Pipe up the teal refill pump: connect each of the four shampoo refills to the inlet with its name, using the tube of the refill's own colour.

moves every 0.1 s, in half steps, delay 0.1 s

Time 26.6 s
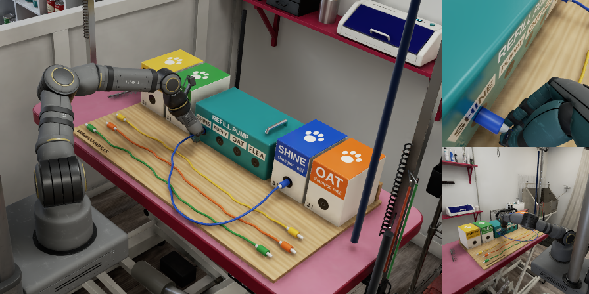C534 R496748640503583555564540435000t509530605i515545606m503541605e412686588

hold
Rt505516495m501496498
R506500508t505509497i503493498m501502500
R504500507t504496500i503504500m500513501
R503500505t504487500i502514500m500518501
R504500503t504485500i502518499m500515499
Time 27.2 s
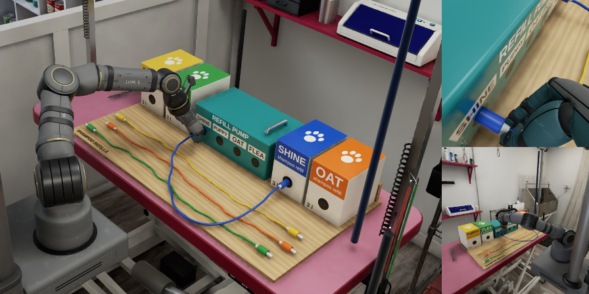C534 R496748640503583555565540435007t510528604i516547606m503548605e412686588

R503492496i502519498m500511499
R498484487t500495500i502511499
R489468483499492498500t500499500i501502500
R479464484497484499500i500498501
R466464495496472497500
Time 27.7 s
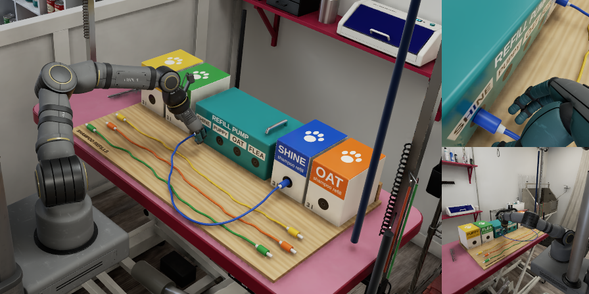C534 R495745639503583556567540437036t513515604i518565605m503562605e410684586

R454474507496464497500
R448482517494458496500
R445484521494456496500
R445486521494454496500e479478477
R446486522494454496500
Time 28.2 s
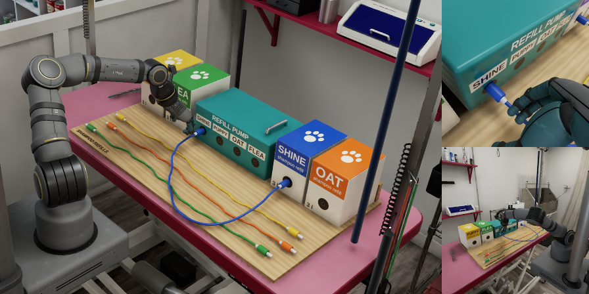C534 R484740641489585551583536458035t513516604i518563605m503563605e405677580

R446488522494456496500
R447488524494456496500
R448490526496456497500
R451492527496454496500
R450494530498456492500
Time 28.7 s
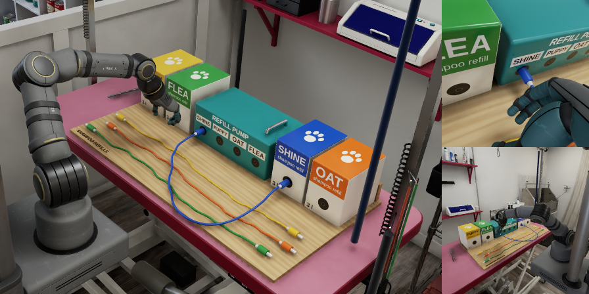C534 R471737646476588541594532488035t513516604i518563605m503563605e402672575

R449498532503458487500
R448500535506458486500
R448502535508458485500
R451504536510460484500
R452508538509460482500
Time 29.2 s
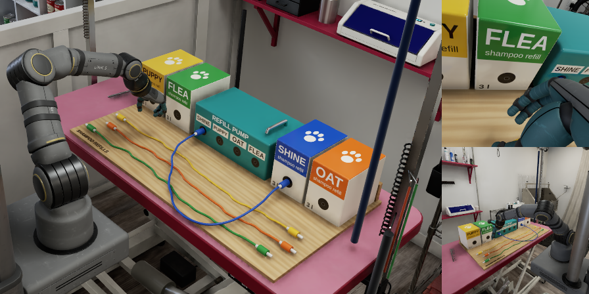C534 R459737654472590534595522520035t513516604i518563605m503563605e401669571

R453510539509460482500
R453512539509460482500
R458512537510460484500
R462518535510460484500
R470526529508460485500
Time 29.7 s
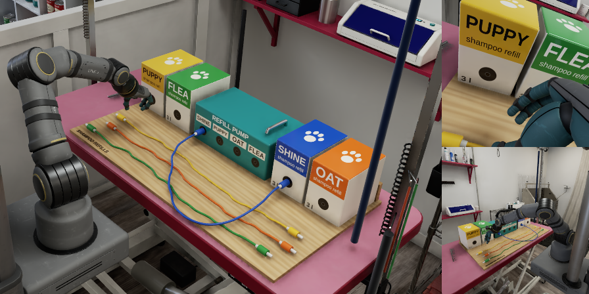C534 R448740662475591532586506550035t513516604i518563605m503563605e402666569

R474534524508462485500
R484532517507470487500
R491524509505478493500
R497512504503488496500
hold
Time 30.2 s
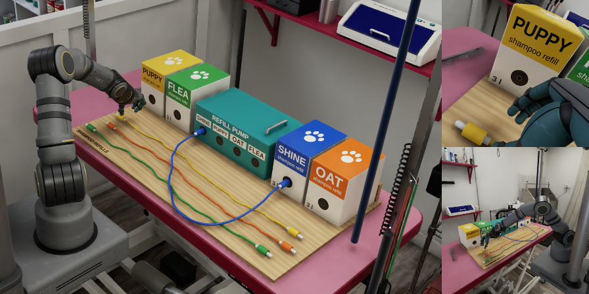C534 R444747667476592531572495570035t513516604i518563605m503563605e413664571

hold
R502500499
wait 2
R493512508t500503500i500497500m500498501
R482524518i500498500m500500501
R475536526t500509499i500494499m500498500
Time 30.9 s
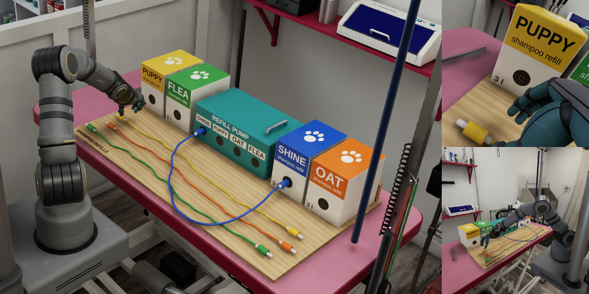C534 R443747667476592531571495570034t513516604i518562605m503562605e415664571

R476540523t500504500i500496500m500495500
R484538517502500499500t500504500i500495500m500494500
R492534511t500502500i500496500m500495500
R498520505t500503500i500495500m500494500
Rt500503500i500495500m500494500
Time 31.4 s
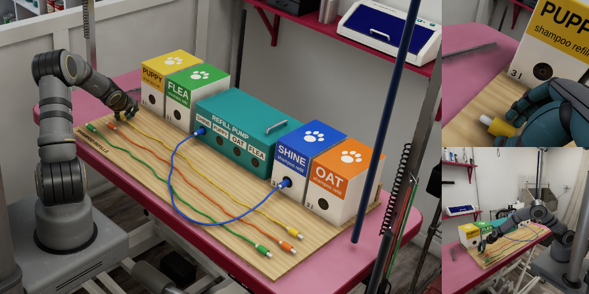C534 R438756672476592531571494570021t513523604i518555605m503556606e413669576

Rt500503500i500495500
Rt500499500m500495500
Ri500500499m500494500
R496506497i500501500
R496504497i500501500m500494499
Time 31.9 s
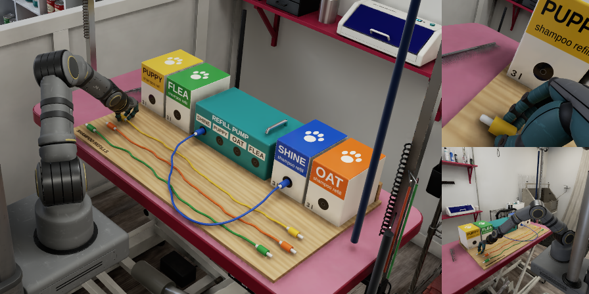C534 R439756672477592532571493570016t513523604i518551605m503553606e414670577

R496502497m500493499
R496494497497502504500
R496484497496506506500m500492499
R499476498496516513500t500507499i500496499m500498498e445514496
R504472498494526519500t501515496i500492497m501498497e433524500
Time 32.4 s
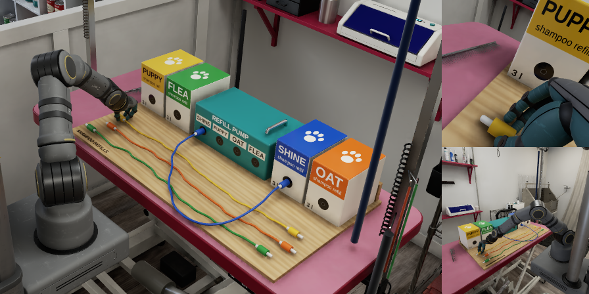C534 R438755672476592531572495569016t513522605i518552605m503548606e411670576

R504474498494532523500t500513497i500493498m501498498e434532502
R504474498492536524500t500509498i500496499m501496498e448530504
R505476497492538524500t501510497i499495498m500494497
R508478498492538524500t501512496i499493497m500493497
R508482498492538524500
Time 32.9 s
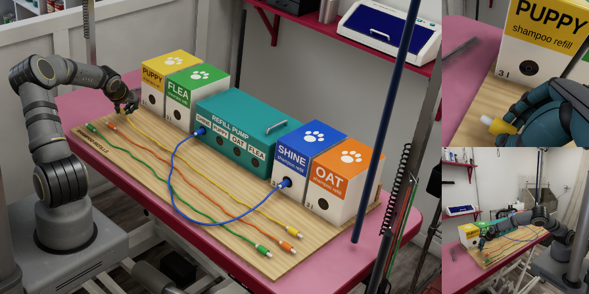C534 R439749672468589533586512550013t513525604i518550605m504550606e399676577

R508480498492536524500
R507480496490536525500i500494498
R507482496490536525500
R510484497490538525500
R511486499492538524500
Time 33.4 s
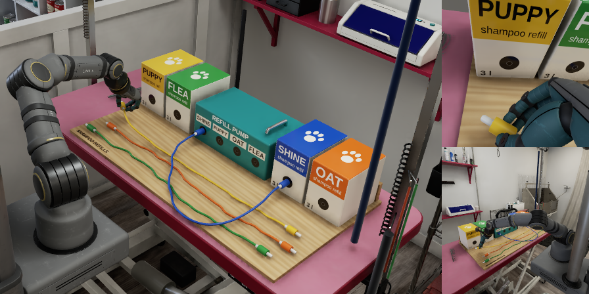C534 R440745672462585537592532523012t513525604i518550605m503550606e398679579

R512486501494538523500
R514488502497538521500
R518492504500540518500
R521498507504542516500
R525502510503542514500
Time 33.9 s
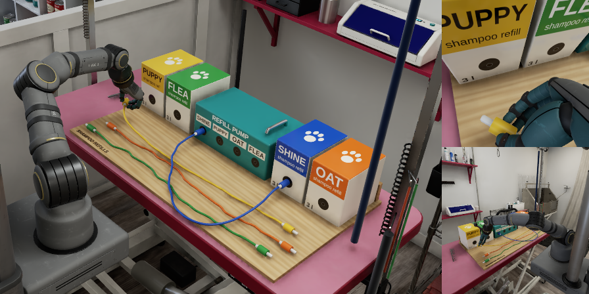C534 R442742672460580545588548494012t513525604i518550605m503550606e401682582

R526508512504542513500
R525510514504542513500e512528519
R522514513505542515500e509530518
R520514513505542515500e511528517
R518514513505542515500
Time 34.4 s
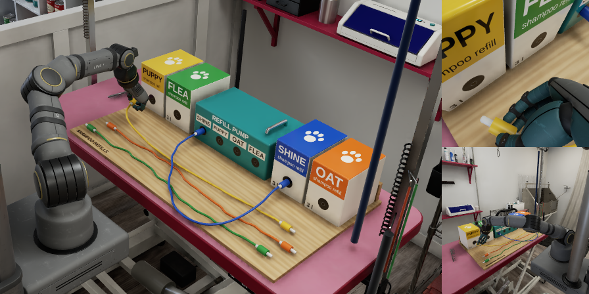C534 R447744676469574560575557468012t513526604i518550605m503550606e403687586

R516514514504542513500
R515514513504540512500
R513512509504532509500
R510508506504522507500
hold
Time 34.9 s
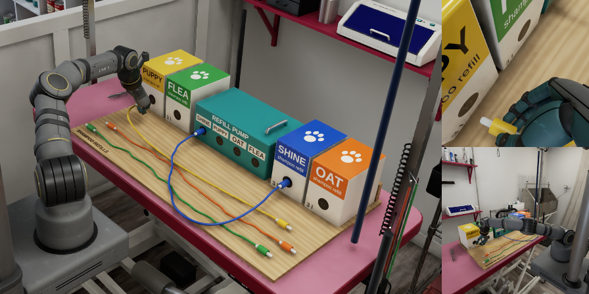C534 R451747679482569570556566450012t513526604i518549604m503550606e406692589

hold
hold
hold
hold
R503498501502504499500
R504498504504508496500
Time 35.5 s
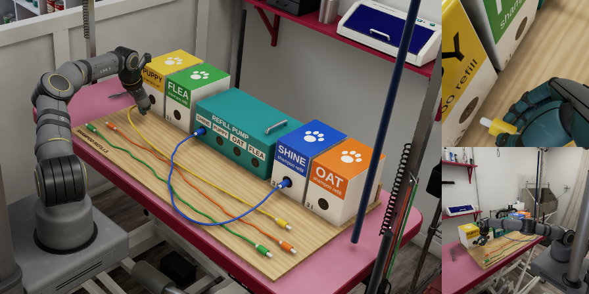C534 R452748680484568571553567448012t513526604i518549604m503550606e407693589

R505498506509514491500
R508498507510518488500
R509500509511516490500
R511500508507512492500t502511497
R512500510
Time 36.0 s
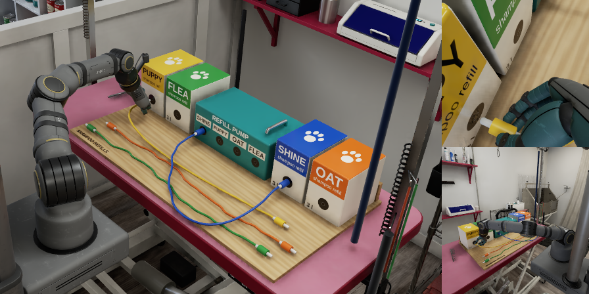C534 R453748682496564577552567447012t513526604i518549604m503550606e404695589

R514498511
R515500513
R514500511
R511500508t502512497i499493498
Rt503514495i499492497
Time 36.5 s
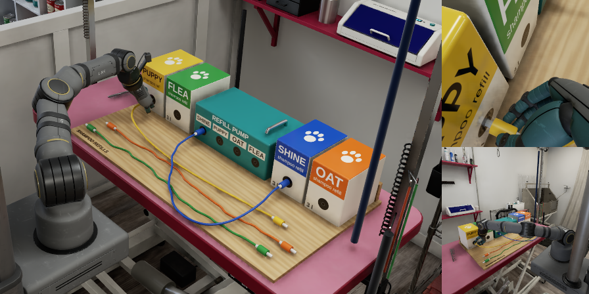C534 R456748684498564577552567446012t513526604i518549604m503550606e407697590

Rt503516495i499491497m501492497
Rt504517494
hold
Rt503513496i500493497m500494497
R506498504t501504499i500497499m500498499
